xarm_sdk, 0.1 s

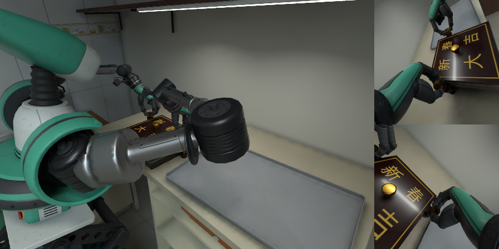R 466 -79 122, -1 1 -100, 98 19 -1, 18, tips 15 30 124, 24 63 125, 5 64 125, -10 42 56, -22 42 51. L 475 162 120, 0 0 -100, -53 85 1, 18, tips 16 -30 124, 24 -64 125, 6 -64 125, -10 -42 56, -22 -42 51. Base. Camera -16 -643 529, 60 66 -46, 73 -68 -3
right.set_servo_cartesian([466.4, -79.4, 121.6, -179.5, -0.5, 100.7])
right.set_gripper_position(160)
right.move_thumb(15.0, 30.3, 123.5)
right.move_index(23.9, 62.8, 125.1)
right.move_middle(5.1, 63.9, 124.9)
right.move_ring(-9.7, 42.0, 56.2)
right.move_little(-21.9, 41.6, 50.7)
left.set_servo_cartesian([475.4, 162.5, 119.9, 179.7, -0.1, -148.2])
left.set_gripper_position(163)
left.move_thumb(16.2, -30.4, 124.1)
left.move_index(24.0, -63.6, 124.9)
left.move_middle(5.9, -64.0, 125.1)
left.move_ring(-10.2, -41.9, 56.5)
left.move_little(-21.9, -42.1, 51.2)
base.move(0.0, 0.0, 0.0)

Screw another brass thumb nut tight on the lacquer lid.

right.set_servo_cartesian([466.5, -78.5, 122.2, -179.6, 0.0, 74.2])
right.set_gripper_position(28)
right.move_thumb(17.9, 53.3, 115.1)
right.move_index(22.2, 49.9, 120.5)
right.move_middle(5.3, 50.8, 119.4)
right.move_ring(-9.8, 42.2, 55.8)
right.move_little(-21.6, 41.6, 50.6)
left.set_servo_cartesian([476.8, 162.7, 120.6, 180.2, 0.3, -174.7])
left.set_gripper_position(31)
left.move_thumb(16.0, -55.5, 114.1)
left.move_index(22.0, -51.6, 120.8)
left.move_middle(5.5, -51.2, 119.4)
left.move_ring(-10.2, -43.3, 55.8)
left.move_little(-21.5, -42.1, 51.2)
base.move(0.0, 0.1, 0.0)
